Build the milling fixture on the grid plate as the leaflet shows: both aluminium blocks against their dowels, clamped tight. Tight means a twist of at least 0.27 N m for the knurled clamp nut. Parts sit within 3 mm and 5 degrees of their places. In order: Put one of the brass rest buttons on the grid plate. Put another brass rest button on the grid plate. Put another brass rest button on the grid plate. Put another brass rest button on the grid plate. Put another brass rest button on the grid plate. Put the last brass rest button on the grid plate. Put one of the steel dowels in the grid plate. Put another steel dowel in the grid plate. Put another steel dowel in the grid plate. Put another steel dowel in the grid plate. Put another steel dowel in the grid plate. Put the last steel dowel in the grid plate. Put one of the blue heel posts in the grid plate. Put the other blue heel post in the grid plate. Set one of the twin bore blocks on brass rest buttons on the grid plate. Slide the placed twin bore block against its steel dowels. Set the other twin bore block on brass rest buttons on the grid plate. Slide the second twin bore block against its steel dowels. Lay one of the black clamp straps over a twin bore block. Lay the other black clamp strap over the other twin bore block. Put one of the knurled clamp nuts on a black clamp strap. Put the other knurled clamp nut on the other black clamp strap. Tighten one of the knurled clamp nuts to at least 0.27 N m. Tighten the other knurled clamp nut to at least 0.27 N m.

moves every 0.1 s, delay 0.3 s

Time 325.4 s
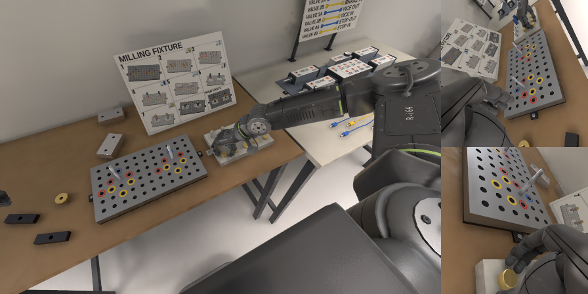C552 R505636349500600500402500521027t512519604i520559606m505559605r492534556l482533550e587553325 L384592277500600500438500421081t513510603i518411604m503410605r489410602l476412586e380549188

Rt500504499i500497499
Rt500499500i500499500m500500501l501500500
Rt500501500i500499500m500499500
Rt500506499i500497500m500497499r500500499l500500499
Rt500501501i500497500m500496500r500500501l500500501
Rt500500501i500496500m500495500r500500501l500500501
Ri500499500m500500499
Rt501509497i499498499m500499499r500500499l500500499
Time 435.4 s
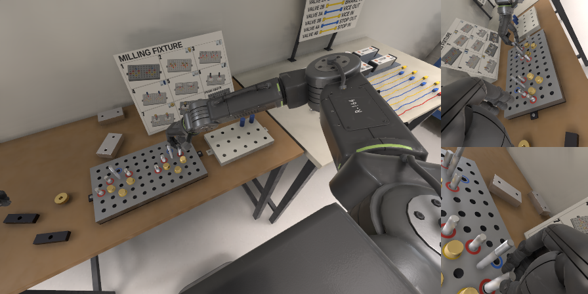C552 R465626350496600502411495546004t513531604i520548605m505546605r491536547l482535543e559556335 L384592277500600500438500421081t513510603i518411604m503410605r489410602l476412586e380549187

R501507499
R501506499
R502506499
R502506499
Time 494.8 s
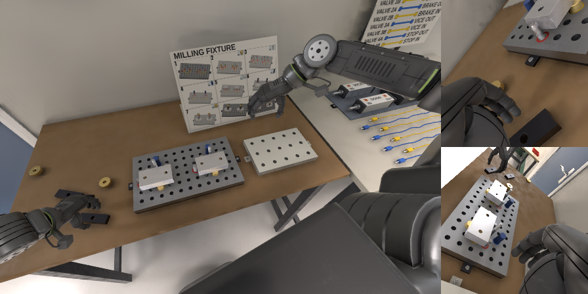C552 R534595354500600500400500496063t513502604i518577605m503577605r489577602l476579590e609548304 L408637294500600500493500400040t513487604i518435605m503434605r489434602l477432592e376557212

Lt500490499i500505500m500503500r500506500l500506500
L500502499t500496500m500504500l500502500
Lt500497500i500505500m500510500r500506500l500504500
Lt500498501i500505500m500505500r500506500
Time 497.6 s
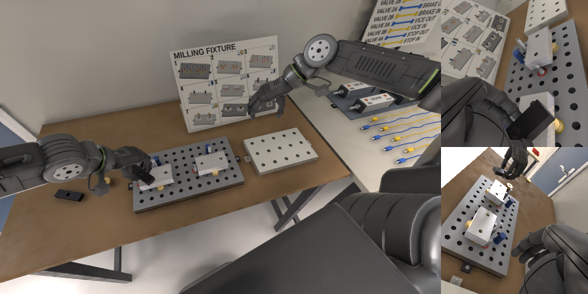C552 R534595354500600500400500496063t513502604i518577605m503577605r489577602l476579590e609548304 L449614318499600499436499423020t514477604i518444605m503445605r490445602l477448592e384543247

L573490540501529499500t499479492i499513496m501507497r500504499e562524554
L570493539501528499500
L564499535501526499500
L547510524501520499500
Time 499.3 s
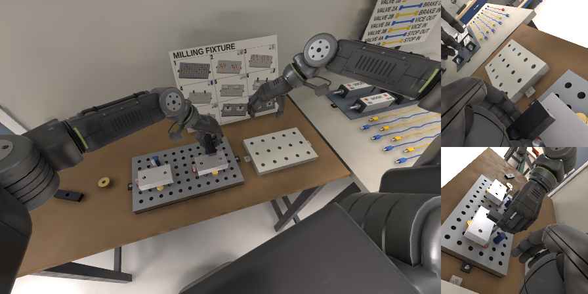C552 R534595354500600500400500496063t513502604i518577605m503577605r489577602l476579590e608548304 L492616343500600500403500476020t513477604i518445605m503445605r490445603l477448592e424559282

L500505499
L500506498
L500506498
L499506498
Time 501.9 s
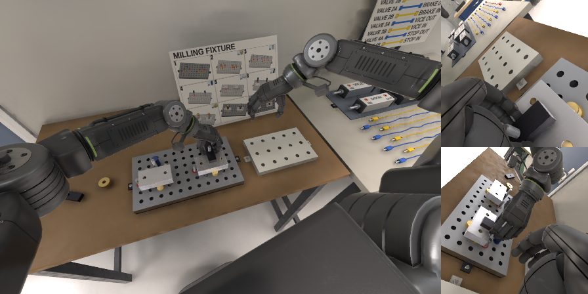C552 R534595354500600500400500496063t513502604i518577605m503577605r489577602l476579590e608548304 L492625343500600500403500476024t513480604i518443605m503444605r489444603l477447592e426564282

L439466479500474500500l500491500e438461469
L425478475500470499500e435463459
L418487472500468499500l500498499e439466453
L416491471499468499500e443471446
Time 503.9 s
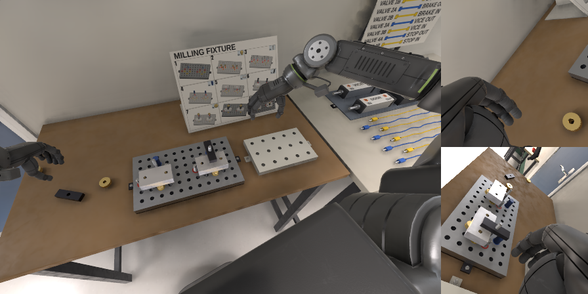C552 R534595354500600500400500496063t513502604i518577605m503577605r489577602l476579590e609548304 L394603312500600500502500400034t513484604i518438605m503437605r489437603l477435591e377539219

B498508494
B496522484
B494539473
B493551465
B492557461
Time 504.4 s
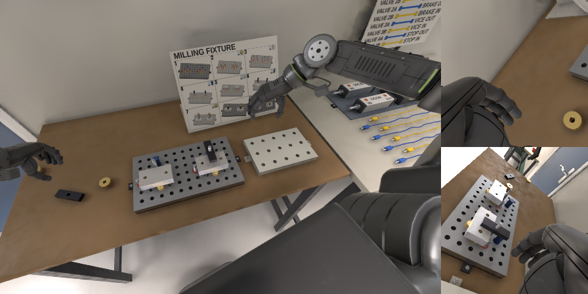C552 R534595354500600500400500496063t513502604i518577605m503577605r489577602l476579590e608548304 L394603312500600500502500400034t513484604i518438605m503437605r489437603l477435591e376539218

B492557460
B492551464
B494540472
B496524483
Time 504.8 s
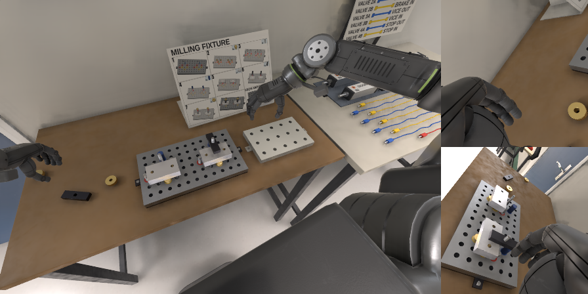C552 R534595354500600500400500496063t513502604i518577605m503577605r489577602l476579590e608548305 L393603312500600500502500400034t513484604i518438605m503437605r489437603l477435591e376539218

hold
hold
hold
hold
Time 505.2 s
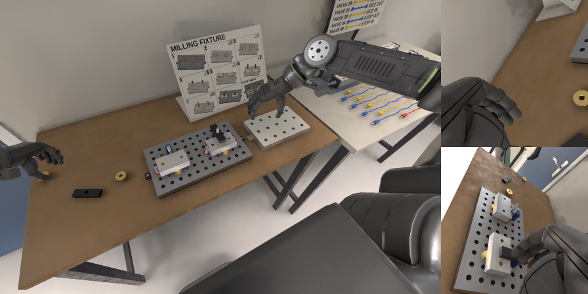C552 R535595355500600500400500496063t513502604i518577605m503577605r489577602l476579590e610548306 L395603313500600500502500400034t513484604i518438605m503437605r489437603l477435591e378539220

hold
hold
hold
hold
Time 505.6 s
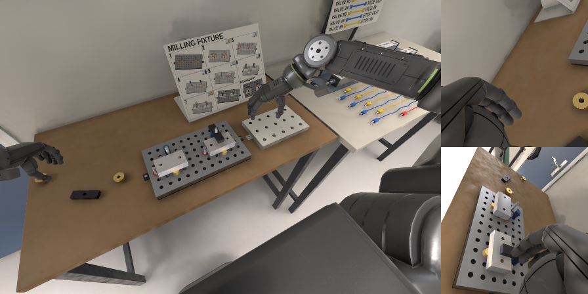C552 R534596354500600500400500496063t513502604i518577605m503577605r489577602l476579590e608548304 L394603312500600500502500400034t513484604i518438605m503437605r489437603l477435591e376539218

L501499500
hold
hold
L500512499t500502500i500498500m500498500r500498500l500499500
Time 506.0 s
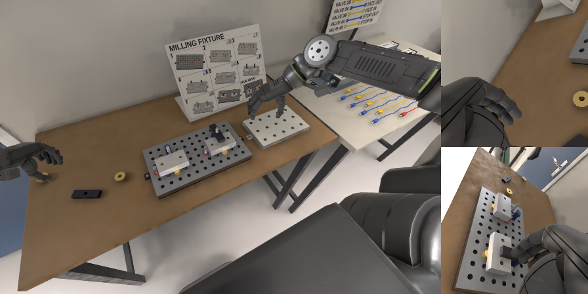C552 R534595354500600500400500496063t513502604i518577605m503577605r489577602l476579590e609548304 L394603312500600500502500400034t513484604i518438605m503437605r489437603l477435591e377539219

L500526499t500503500i500497500m500497500r500497500l500497500
L501544500
L501556500
L501563500e501524519
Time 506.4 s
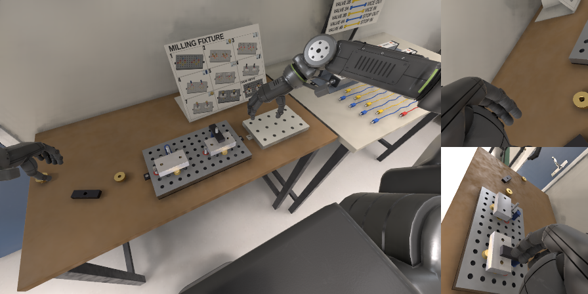C552 R534595354500600500400500496063t513502604i518577605m503577605r489577602l476579590e609548304 L394603312500600500502500400034t513484604i518438605m503437605r489437603l477435591e376539219

L501564499
L501556499
L501545498
L500528498
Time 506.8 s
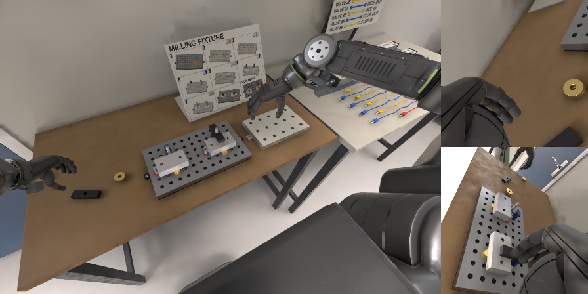C552 R534595354500600500400500496063t513502604i518577605m503577605r489577602l476579590e609548304 L394619313500600499502499400040t512487604i518435605m503435605r489434603l477432591e376545223

L500514498
hold
hold
hold
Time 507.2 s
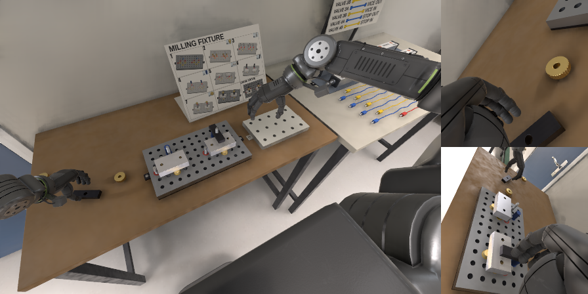C552 R534595354500600500400500496063t513502604i518577605m503577605r489577602l476579590e609548304 L394635313500600499502499400040t512487604i518435605m503434605r489434603l477432591e377553227

L500505500
L500510500501501499500
L500513499
L499512499t500497500i500503500m500503500r500503500l500504500
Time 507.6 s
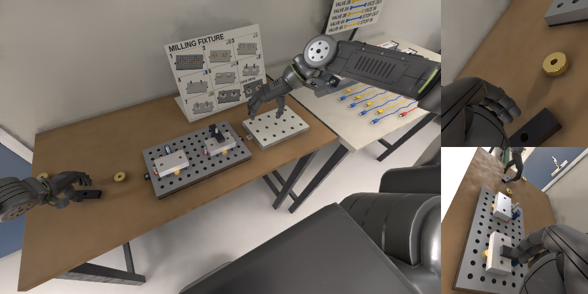C552 R534595354500600500400500496063t513502604i518577605m503577605r489577602l476579590e609548304 L394637313500600500502500400040t512487604i518435605m503434605r489434603l477432591e377554228

L500508499500500500500t500496500i500502500m500501500r500504500
L500504499t501489498i500505499m500503499r500506500l500506500
L500502499t500496500i500504500m500505500l500505500
Lt500497500i500504500m500507500r500506499l500506500
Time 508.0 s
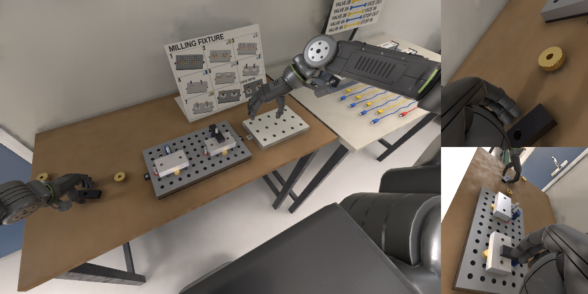C552 R534595354500600500400500496063t513502604i518577605m503577605r489577602l476579590e609548304 L394641313501600500501500400037t513485604i518436605m503436605r489436603l477434591e378556228

Lt500503501i500503501m500504501r500506500l500505500
Li500504500m500505500r500505500l500504500
Li500505500m500504500
Lt500493499i500503499m500502499
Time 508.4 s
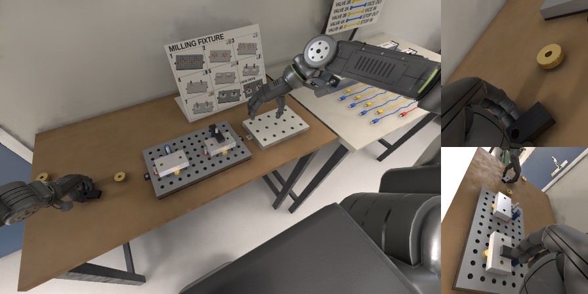C552 R534595354500600500400500496063t513502604i518577605m503577605r489577602l476579590e609548304 L394641313501600500501500400026t513480604i518441605m503442605r489442602l477441591e378557229

Lt501484496i500506498m500503498r500502499
Lt502476493i499510497m500505498r500504499l500503500
Lt502478493i499511497m500506498
L500498499t501478493i499513496m500507498l500503500
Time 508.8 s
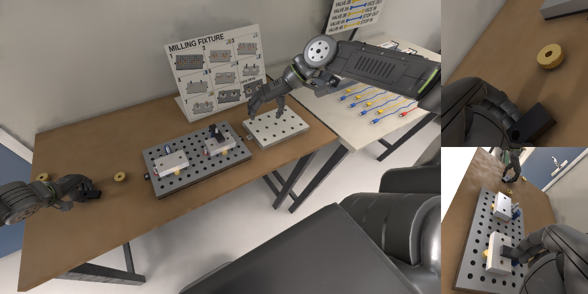C552 R534595354500600500400500496063t513502604i518577605m503577605r489577602l476579590e609548304 L394642313500600500501500400022t513480604i518445605m503445605r489446602l477444591e378557229

L500494499m501508498r501505499l500502500
L501488499
L505476501500504500500
L512465504500509500500
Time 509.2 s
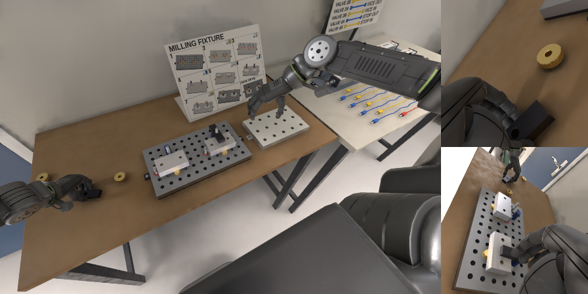C552 R534595354500600500400500496063t513502604i518577605m503577605r489577602l476579590e609548304 L394641313500600500501500400020t514478604i517445605m503446605r489447602l477447591e378557229

L531460513501518500500e501479512
L550462523500527500500
L566467530500534500500t499479493i500512497m500506498
L574470534500538500500t499480493i501511496
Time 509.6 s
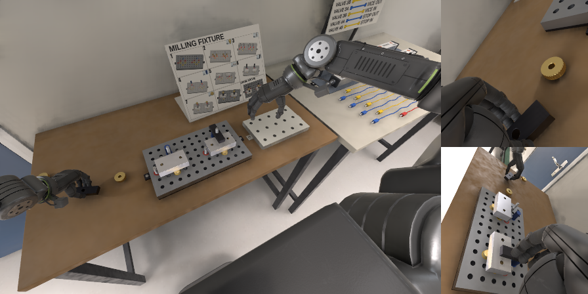C552 R534595354500600500400500496063t513502604i518577605m503577605r489577602l476579590e609548304 L396634314500600500496500400020t514478604i517445605m504446605r490448602l477448591e377553228

L577471535500539500500i500511497m500505498
L579470535501539500500t499482494i500510497
L579470535501539500500i500509497
L578471535501539499500i500510497e537511557
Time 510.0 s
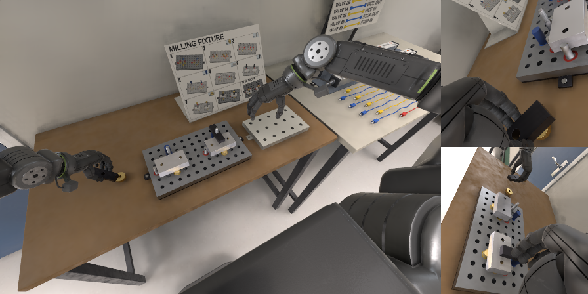C552 R534596354500600500400500496063t513502604i518577605m503577605r489577602l476579590e609548304 L416624323500600500461500408020t514478604i518446605m504446605r490447603l477448591e380547238

L576474534500538499500
L571480532500536499500
L554497523501527499500
L534511513501518499500
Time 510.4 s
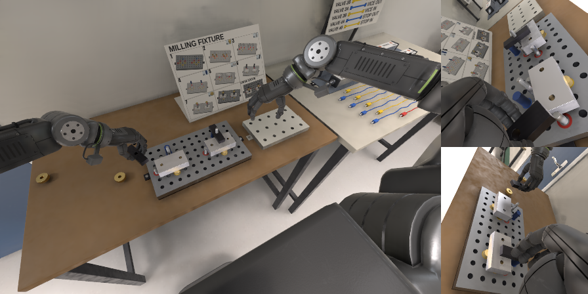C552 R534596354500600500400500496063t513502604i518577605m503577605r489577602l476579590e609548304 L441615335499600500426499433020t514478604i518445605m503446605r490447603l477448591e389549255

L515515504
hold
hold
L500500499
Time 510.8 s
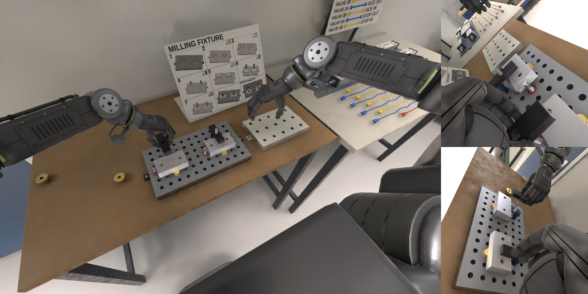C552 R534596354500600500400500496063t513502604i518577605m503577605r489577602l476579590e608548304 L457615343500600499409500458020t514478604i518445605m503446605r490447603l477448591e402554269

Lt498481494
L500499499
L499499499501501500500
L499500499501502500500
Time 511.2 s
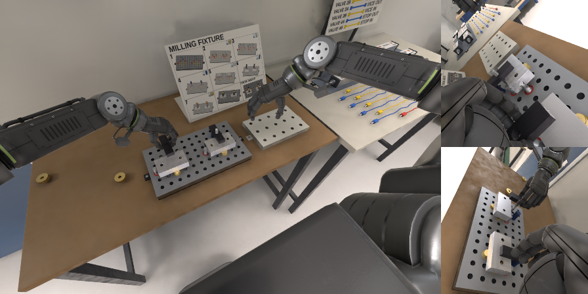C552 R534596354500600500400500496063t513502604i518577605m503577605r489577602l476579590e609548304 L458617343500600500409500459020t514478604i518445605m503446605r490447603l477448591e404557271

L499501499500503500500
L500503499
L500505499
L500506499
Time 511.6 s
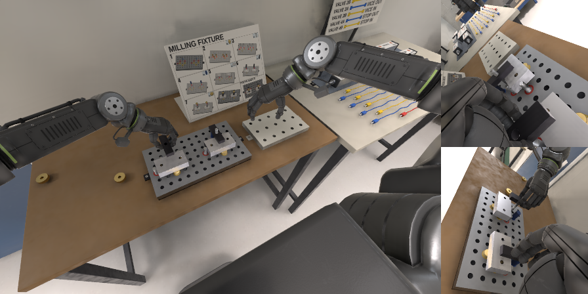C552 R534596354500600500400500496063t513502604i518577605m503577605r489577602l476579590e608548304 L458617343500600500408500460020t513478604i518445605m503446605r490447603l477448591e404557271

L500506498
L500505498
L500506499
L500506499e503500503
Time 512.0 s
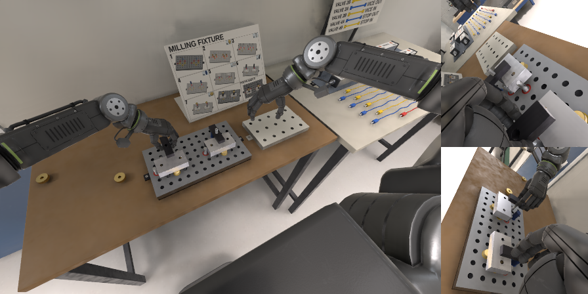C552 R534596354500600500400500496063t513502604i518577605m503577605r489577602l476579590e608548304 L458619344500600500408500462020t513478604i518445605m503446605r490447603l477448591e405559271

L500506499e503501502
L499505499
L499505499
L499506498
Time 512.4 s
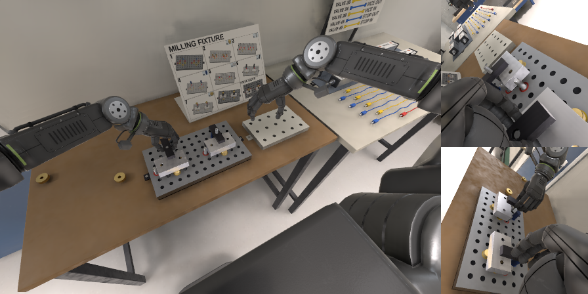C552 R534596354500600500400500496063t513502604i518577605m503577605r489577602l476579590e608548304 L458621344500600500408500462020t513478604i518445605m503446605r490447603l477448591e405560272

L500506498
L500506499
L500506499
L499506499
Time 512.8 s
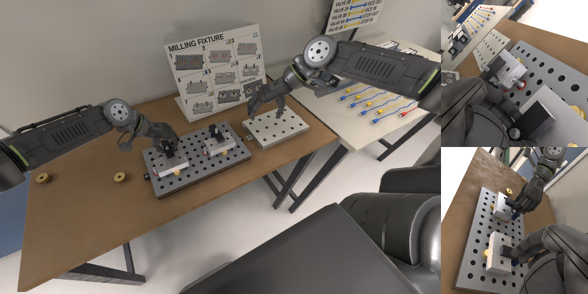C552 R534596354500600500400500496063t513502604i518577605m503577605r489577602l476579590e608548304 L458623344500600500408500462020t513478604i518445605m503446605r490447603l477448591e406560272

L499507498
hold
L499499499t499479493i500511497
Lm500505498
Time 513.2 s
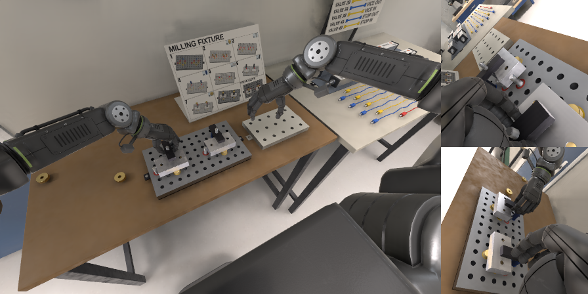C552 R534596354500600500400500496063t513502604i518577605m503577605r489577602l476579590e608548304 L458624344500600500408500462020t513478604i518446605m503446605r490447602l477448591e406561273

hold
L500496499
hold
hold
